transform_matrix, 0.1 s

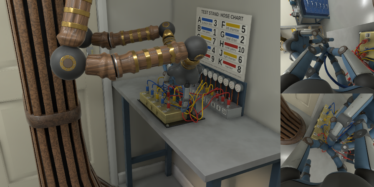R 393 -198 1052, 19 68 -71, 96 -27 0, 0, tips 0 -9 163, 124 0 174, 0 10 163, -115 0 177. L 398 -177 1074, -23 -80 -56, -58 57 -58, 8, tips 0 12 178, 14 0 179, 0 -16 178, -14 0 178. Camera -202 -1204 1485, 35 86 -38, 92 -39 -3
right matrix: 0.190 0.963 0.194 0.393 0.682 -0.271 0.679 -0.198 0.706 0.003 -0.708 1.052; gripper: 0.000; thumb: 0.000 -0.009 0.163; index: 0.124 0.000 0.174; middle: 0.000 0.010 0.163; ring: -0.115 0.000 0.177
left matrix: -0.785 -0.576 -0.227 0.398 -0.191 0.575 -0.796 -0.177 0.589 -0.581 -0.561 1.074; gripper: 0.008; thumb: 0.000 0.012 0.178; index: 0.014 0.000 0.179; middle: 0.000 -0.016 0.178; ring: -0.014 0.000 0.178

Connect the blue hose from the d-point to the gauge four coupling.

right matrix: 0.189 0.963 0.194 0.392 0.682 -0.270 0.679 -0.198 0.706 0.004 -0.708 1.051; thumb: 0.000 -0.005 0.160; index: 0.125 0.000 0.173; middle: 0.000 0.004 0.158
left matrix: -0.785 -0.576 -0.226 0.399 -0.190 0.572 -0.798 -0.177 0.589 -0.584 -0.559 1.075; gripper: 0.000; thumb: 0.000 -0.009 0.165; index: -0.017 0.000 0.157; middle: 0.000 0.014 0.158; ring: 0.015 0.000 0.158
